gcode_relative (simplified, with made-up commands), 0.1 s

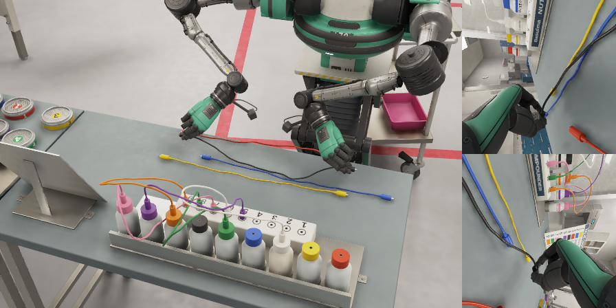R 351 -400 68, 0 -71 -70, 100 -2 3, 3, tips 15 33 125, 16 58 126, 7 44 65, -10 42 58, -21 40 53. L 351 86 61, -8 71 -70, -99 -14 -3, 2, tips 15 -35 124, 16 -60 125, 7 -44 65, -10 -42 58, -22 -42 52. Base. Camera 1526 182 1072, -72 -27 -64, -33 94 -3

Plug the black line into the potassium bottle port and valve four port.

T1 G91 G1 X19.1 Y10.8 Z13.7 A4.4 B-1.6 C-1.7 S0.6
T2 G91 G1 X10.0 Y-7.5 Z3.5 A-4.3 B-1.8 C1.4 S0.6
